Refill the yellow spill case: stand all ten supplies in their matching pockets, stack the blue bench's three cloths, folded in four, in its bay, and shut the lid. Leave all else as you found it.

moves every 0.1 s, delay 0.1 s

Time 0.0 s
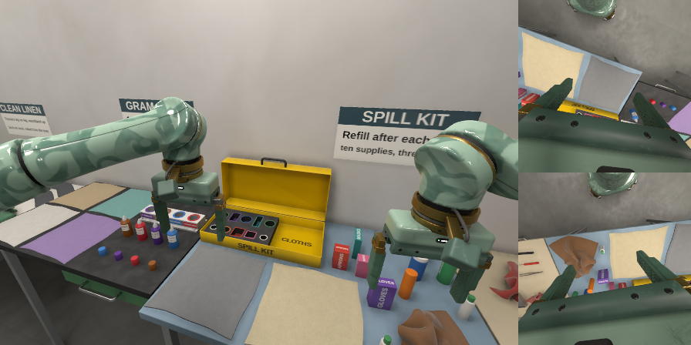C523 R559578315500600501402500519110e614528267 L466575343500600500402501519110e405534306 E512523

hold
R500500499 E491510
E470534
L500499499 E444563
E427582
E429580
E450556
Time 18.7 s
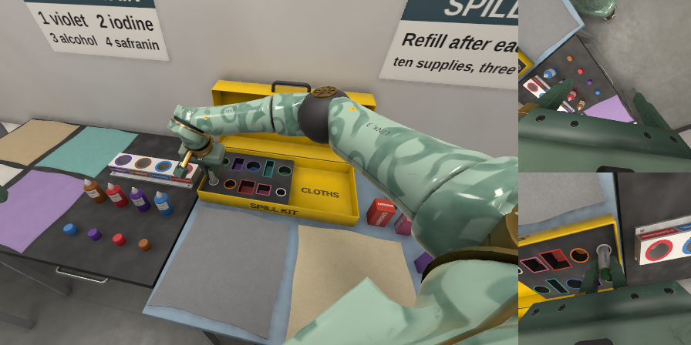C546 R463625370505597525402500519021e527553334 L394566292501600500415501447110e376525223 E469546

R501507500
R501507499
R500506499
R500505500
R500503500
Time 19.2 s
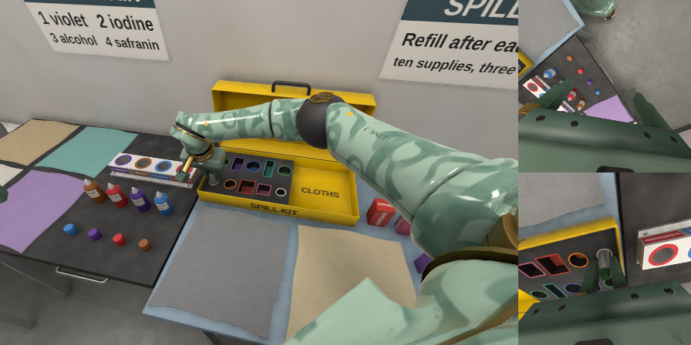C546 R463629370505597525402500519021e526556334 L394566292501600500415501447110e376525223 E469546

hold
hold
R500501500500500500510
R500501500500500500506
hold
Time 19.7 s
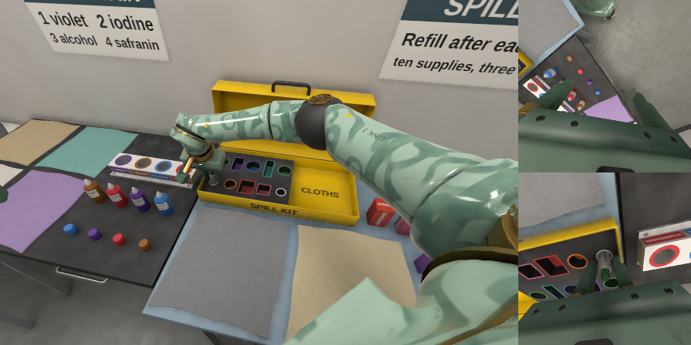C546 R463630370505597526402500519026e526556334 L395566292501600500415501447110e376525223 E469546

hold
hold
hold
R501492499
R501484499
R502475499
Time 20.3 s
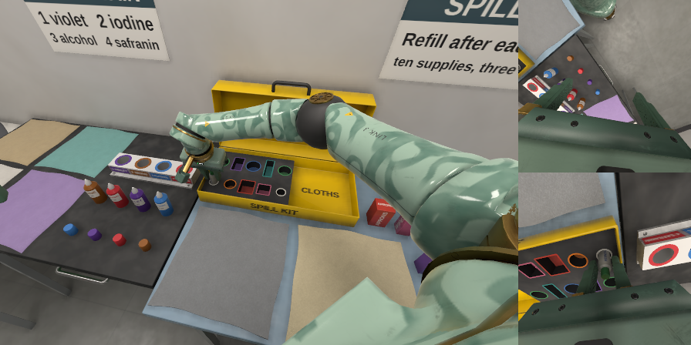C546 R463627370505597526402500519027e527554334 L395566292501600500415501447110e376525223 E469546

R504469499500500500503
R508463497e514481507
R514462495500500500504
R524468493500501500500
R534477491501502499504
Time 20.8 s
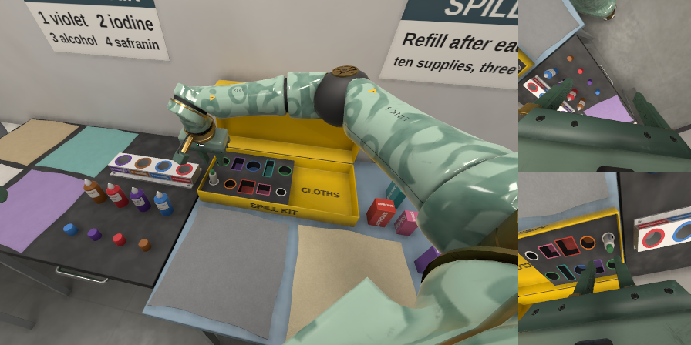C546 R469609368504596526402499519033e536544338 L395565292501600500415501447110e376525223 E469546

R543486490501503499500
R548491490501503499505
R549494490501503499500
R549494490501504499504
R550495491501504499500
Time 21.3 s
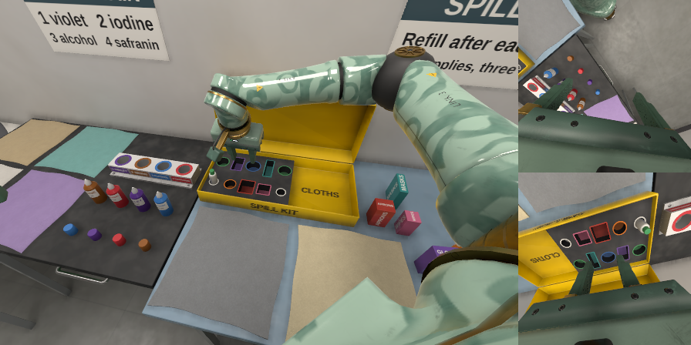C546 R493604363507596529403499524047e560539339 L395565292501600500415501447110e376525223 E469546

R550496492502505499503
R551498493501506499500
R551499494501507499503
R551500495501508498500
R550500495501508498503
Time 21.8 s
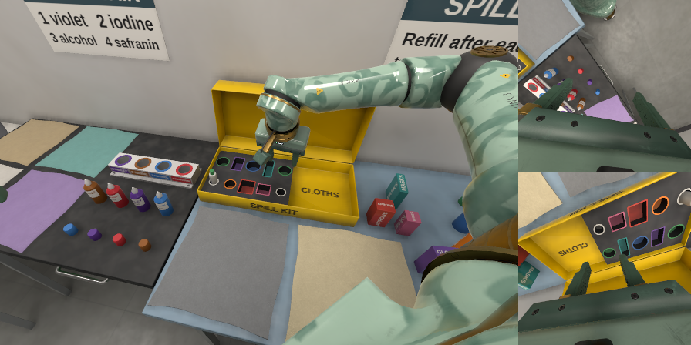C546 R519603360511595531406500534053e584538332 L394565292501600500415501447110e376525223 E469546

R550500495501508499500
R551500494501508499503
R550500495501508499500
R550500495501508499504
R550500495501508499500
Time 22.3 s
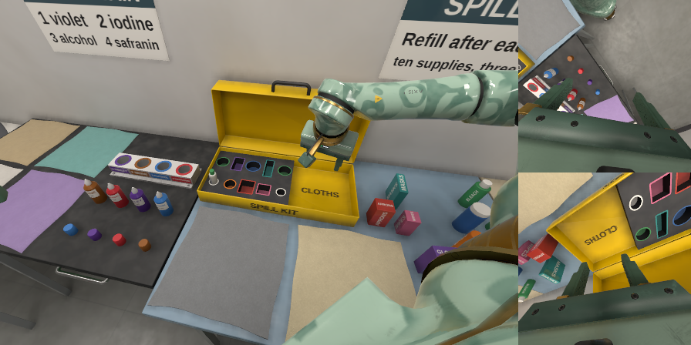C546 R546603358516594531412500547063e604539318 L394565292501600500415501447110e376525223 E469546

R550500494501508499500
R549500494502508499500
R549500493501508498500
R549500492501508498500
R548501490501508499503
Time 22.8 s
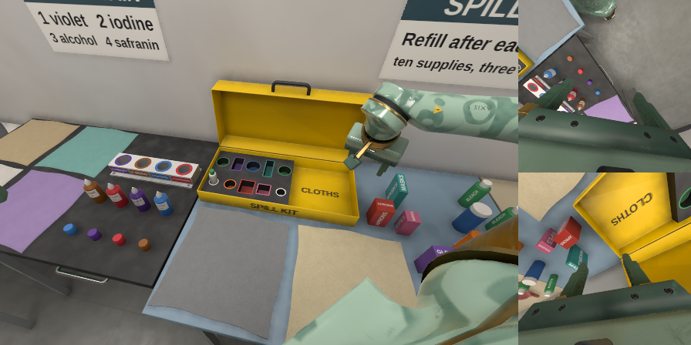C546 R572603355522593530419500559063e619541299 L394565292501600500415501447110e376525223 E469546

R548501489501508499500
R549501488500508499500
R549501488500508499500e513503460
R548502488501507499500e509505462
R548502489501507499500e507503464
